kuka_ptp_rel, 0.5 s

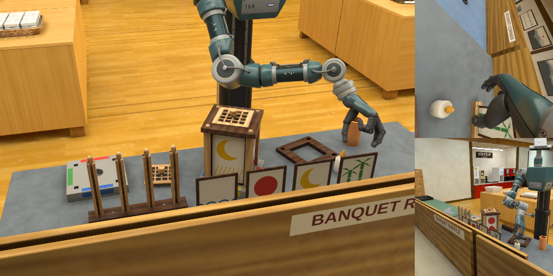R joints 40 -1 -63 80 7 -63 1, 561 190 132, 38 -23 -90, 54 84 2, 66, tips 15 6 124, 24 87 126, 6 88 125, -10 40 66, -21 39 60. Torso joints 790. Base. Camera 1522 -503 800, -83 20 -51, 23 97 0

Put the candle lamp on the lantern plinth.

PTP_REL {A1 -0.98, A2 0.51, A3 2.62, A4 1.20, A5 1.53, A6 -5.43, A7 16.03}
GRIP(62.4)
SET_thumb({thumb_x 0.0, thumb_y -0.7, thumb_z 0.1})
SET_index({index_x 0.0, index_y -0.2, index_z 0.0})
SET_middle({middle_x 0.0, middle_y 0.2, middle_z 0.0})
SET_ring({ring_x 0.1, ring_y -0.1, ring_z 0.4})
SET_little({little_x -0.6, little_y 0.0, little_z -0.2})
